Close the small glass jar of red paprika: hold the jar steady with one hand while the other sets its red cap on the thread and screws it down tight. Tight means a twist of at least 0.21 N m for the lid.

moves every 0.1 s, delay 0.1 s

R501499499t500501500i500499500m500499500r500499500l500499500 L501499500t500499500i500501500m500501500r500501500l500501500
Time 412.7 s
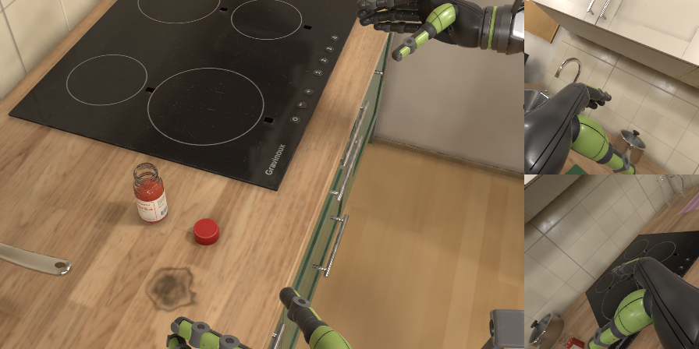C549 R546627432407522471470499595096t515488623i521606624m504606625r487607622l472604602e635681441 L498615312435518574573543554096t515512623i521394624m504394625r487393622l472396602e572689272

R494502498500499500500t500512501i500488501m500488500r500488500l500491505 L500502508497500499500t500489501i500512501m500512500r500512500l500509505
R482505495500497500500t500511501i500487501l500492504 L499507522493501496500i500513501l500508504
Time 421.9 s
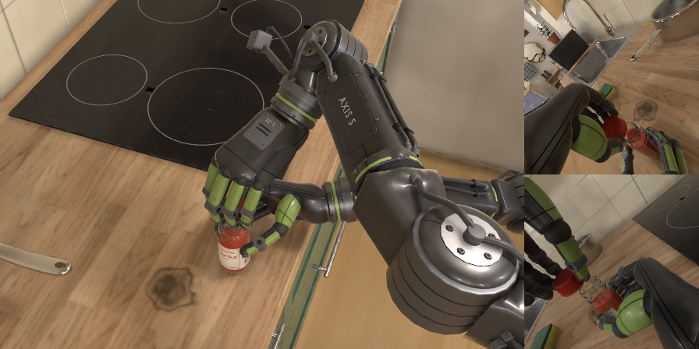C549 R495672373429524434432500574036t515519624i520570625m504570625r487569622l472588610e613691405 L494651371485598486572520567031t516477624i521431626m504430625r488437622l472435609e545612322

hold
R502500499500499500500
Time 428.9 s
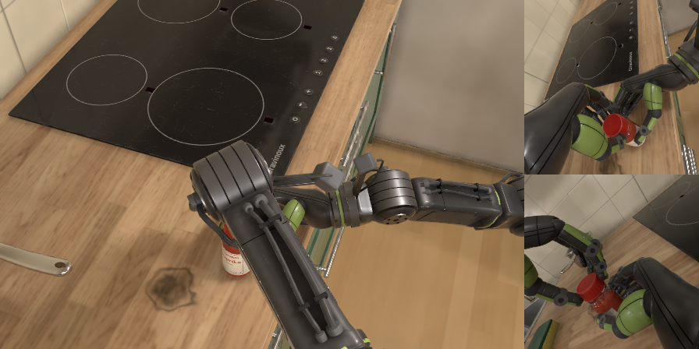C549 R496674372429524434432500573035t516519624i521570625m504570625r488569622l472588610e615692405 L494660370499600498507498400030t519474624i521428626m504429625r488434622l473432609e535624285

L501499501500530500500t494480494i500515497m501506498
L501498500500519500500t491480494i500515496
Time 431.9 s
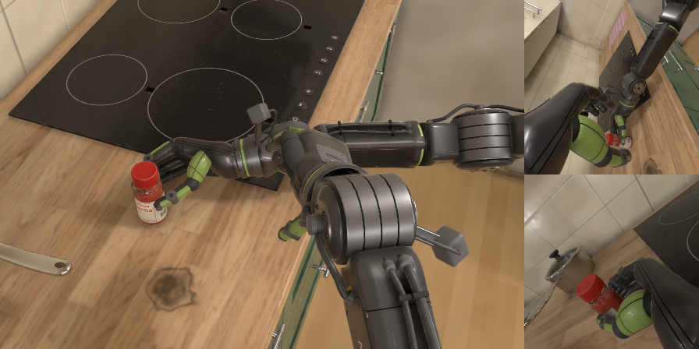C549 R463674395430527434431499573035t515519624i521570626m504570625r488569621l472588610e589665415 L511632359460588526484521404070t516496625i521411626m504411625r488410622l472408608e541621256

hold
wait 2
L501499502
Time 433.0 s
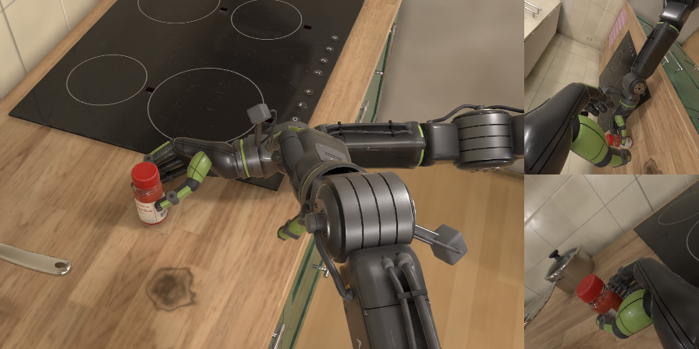C549 R463674395430527434431499573039t515517625i521570626m504571626r488569621l472589609e589665415 L511632359461588526484521404070t516496625i521411626m504411625r488410622l472408608e541621257

Rt500492499i500512499m500511499r500510500l500509496
Rt500480499i500522499m500518500r500518501l500512495
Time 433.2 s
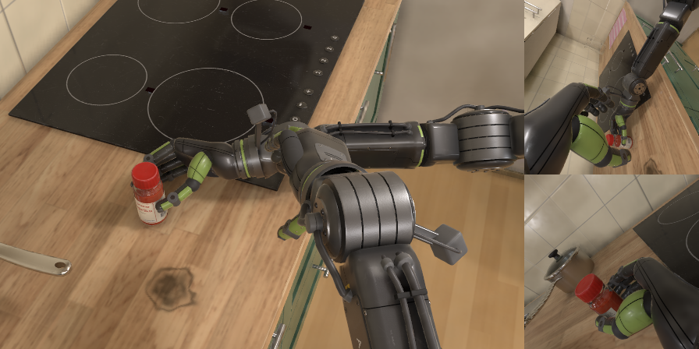C549 R463674395430528434431500573042t515515625i521573626m504573626r488572621l472591609e589665415 L511632359461588526484521404070t516496625i521411626m504411625r488410622l472408608e541621257

R501498500t500483499i500521499m500519500r500517501l500512494
Rt500490500i500513500m500514500r500516500l500507497
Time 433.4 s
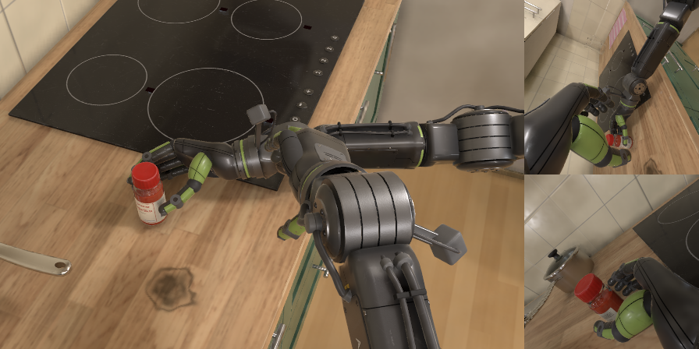C549 R463674395430528434431500573066t515504624i521587626m504584625r488583622l472599605e589665415 L511632359461588526484521404070t516496625i521411626m504411625r488410622l472408608e541621257

hold
Rl500499501
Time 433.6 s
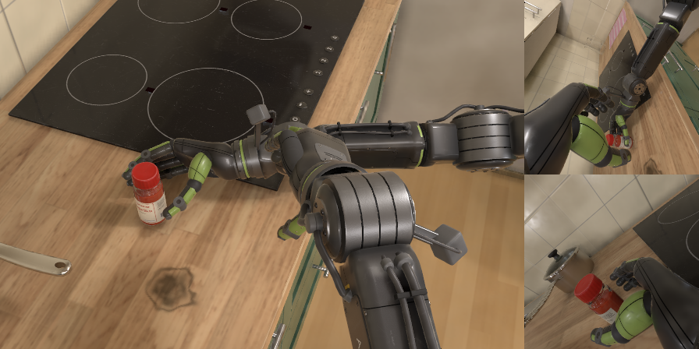C549 R462674395430527434431500573081t515498624i521595625m504594625r488593622l472603603e589665415 L511632359461588526484521404070t516496625i521411626m504411625r488410622l472408608e541621257

Rl500496502
Rl500494503
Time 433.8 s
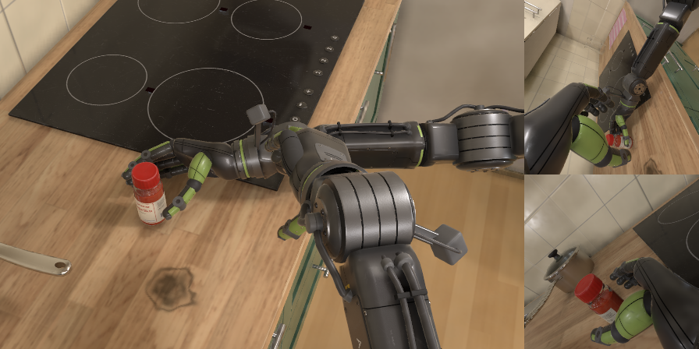C549 R462674395430527434431500573081t515499624i521595625m504594625r488594622l472602603e589665415 L511632359461588526484521404070t516496625i521411626m504411625r488410622l472408608e541621257

Rl500495503
hold
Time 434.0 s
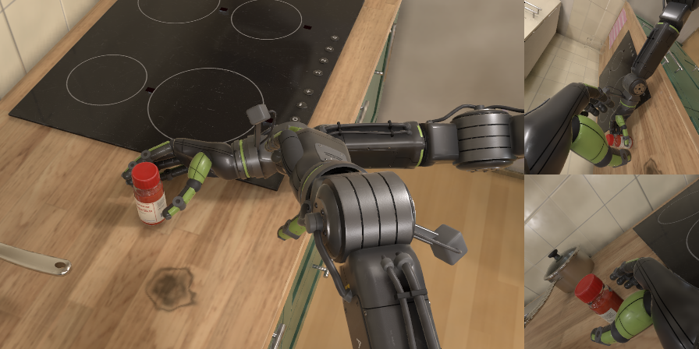C549 R462674395430527434431500573081t515499624i521595625m504594625r488595622l473596606e589665415 L511632359461588526484521404070t516496625i521411626m504411625r488410622l472408608e541621257

R503498501
hold
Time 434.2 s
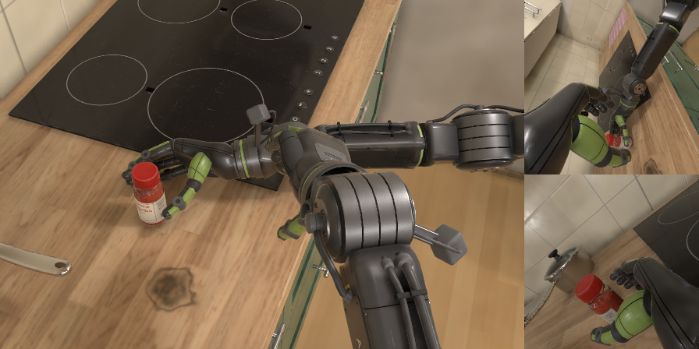C549 R462674395430527434431500573081t515499624i521595626m504594625r488595622l472595607e589665415 L511632359461588526484521404070t516496625i521411626m504411625r488410622l472408608e541621257

R506496504
R512492510e508502513
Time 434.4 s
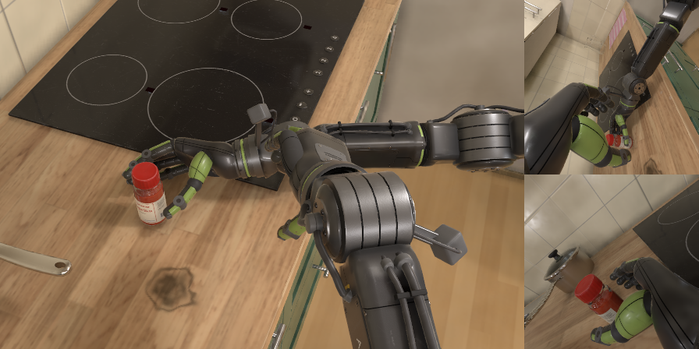C549 R463674395430527434431500573081t515499624i521595626m504594625r488595622l472596607e589665415 L511632359461588526484521404070t516496625i521411626m504411625r488410622l472408608e541621257

R520486518e515505523 L502499501
R527478524e520505530
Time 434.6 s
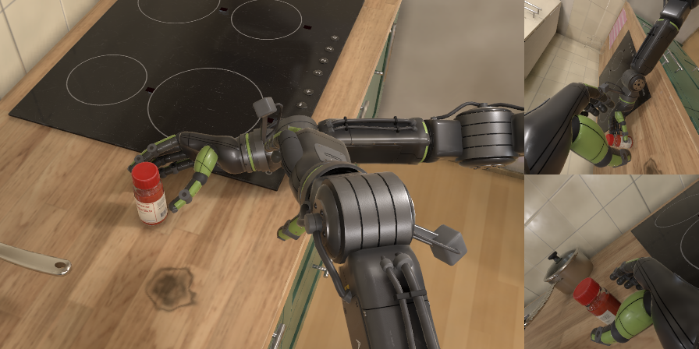C549 R466672398430527434432500573081t515499624i521595626m504594625r488595622l472596607e591666417 L511632359461588526484521404070t516496625i521411626m504411625r488410622l472408608e541620256

R530473527
R530467526
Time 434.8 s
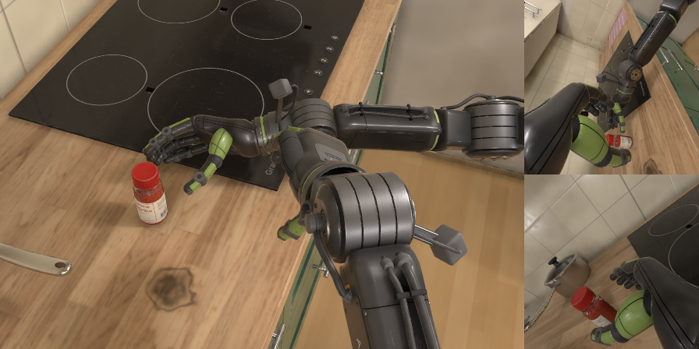C549 R472667404430528435432500573081t515499624i521595626m504594625r488595622l472596607e596668424 L511632359461588526484521404070t516496625i521411626m504411625r488410622l472408608e541620256

R526469522
R520473517
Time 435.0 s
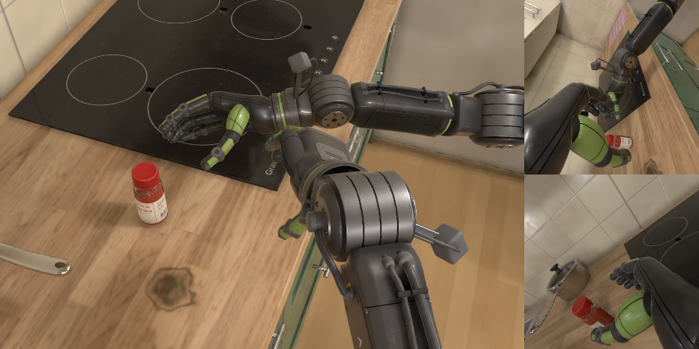C549 R478661410430527435432500573081t515499624i521595626m504595625r488595622l472596607e601668430 L511632359461588526483521404070t516496625i521411626m504411625r488410622l472408608e541620256

R513480511
hold
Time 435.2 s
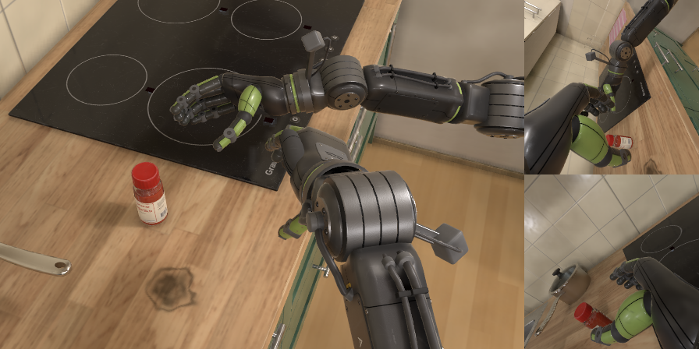C549 R481655413430527434432500573081t515499624i521595626m504595625r488595622l472596607e604667435 L511632359461588526484521404070t516496625i521411626m504411625r488410622l472408608e541620256

hold
hold
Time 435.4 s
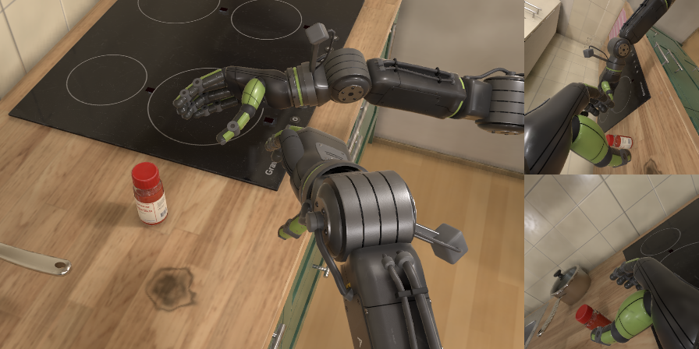C549 R482654414430527434432500573081t515499624i521595626m504595625r488595622l472596607e605666437 L511632359461588526484521404070t516496625i521411626m504411625r488410622l472408608e541620256

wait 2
R501498501
hold
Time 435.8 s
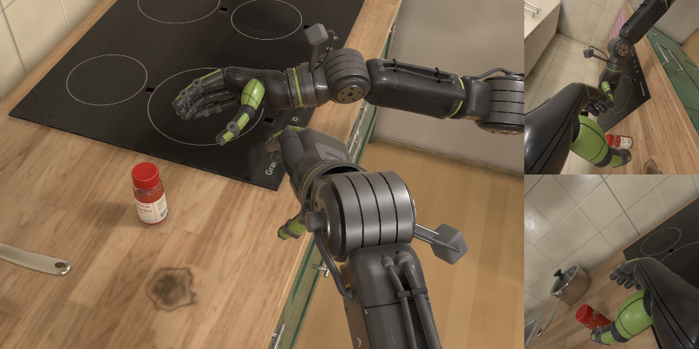C549 R482654413430527434431500573081t515499624i521595626m504595625r488595622l472596607e605666437 L511632359461588526484521404070t516496625i521411626m504411625r488410622l472408608e541620256

R501499501
hold
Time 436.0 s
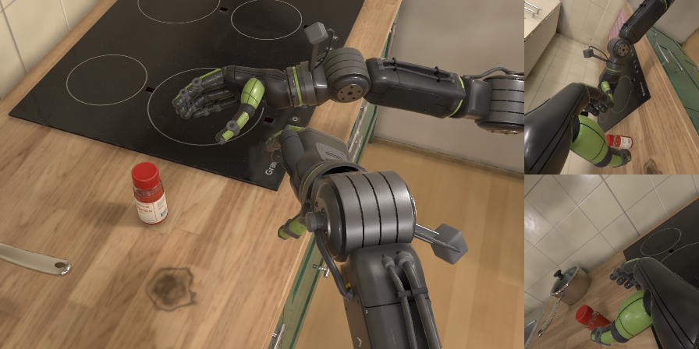C549 R482654414430527434431500573081t515499624i521595626m504595625r488595622l472596607e604666437 L511632359461588526484521404070t516496625i521411626m504411625r488410622l472408608e541620256

hold
hold
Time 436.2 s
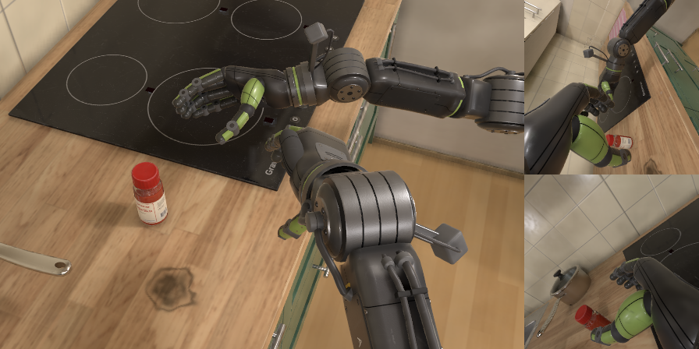C549 R482654414430527434431500573081t515499624i521595626m504595625r488595622l472596607e604666437 L511632359461588526484521404070t516496625i521411626m504411625r488410622l472408608e541620256

hold
hold
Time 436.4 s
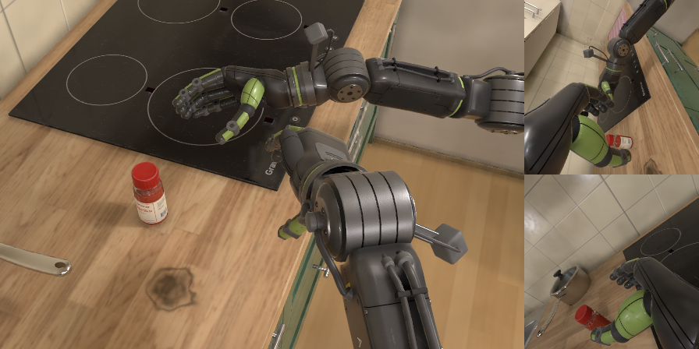C549 R482654414430527434432500573081t515499624i521595626m504595625r488595622l472596607e605666437 L511632359461588526484521404070t516496625i521411626m504411625r488410622l472408608e541620256

hold
hold
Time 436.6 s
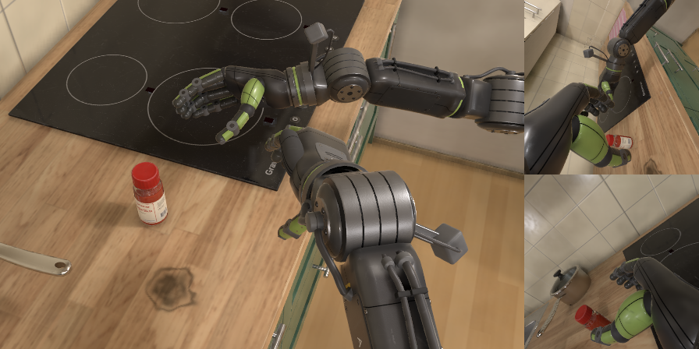C549 R482654414430527434432500573081t515499624i521595626m504595625r488595622l472596607e605666437 L511632359461588526484521404070t516496625i521411626m504411625r488410622l472408608e541620256

done
